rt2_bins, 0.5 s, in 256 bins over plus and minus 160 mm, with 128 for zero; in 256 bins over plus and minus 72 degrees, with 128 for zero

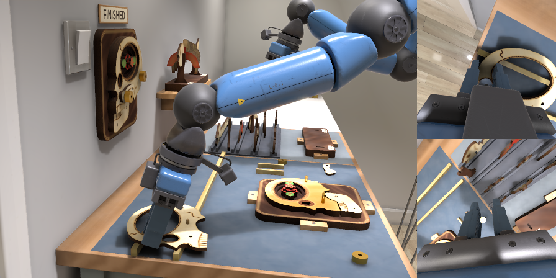R 487 -198 196, 31 1 -95, -46 -87 -16, 24. L 647 436 31, 30 8 -95, 25 -97 0, 28. Camera 454 1082 371, 15 -95 -25, -99 -17 3

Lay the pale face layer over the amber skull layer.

0 128 128 128 128 128 128 191 99 103 141 128 128 127 193
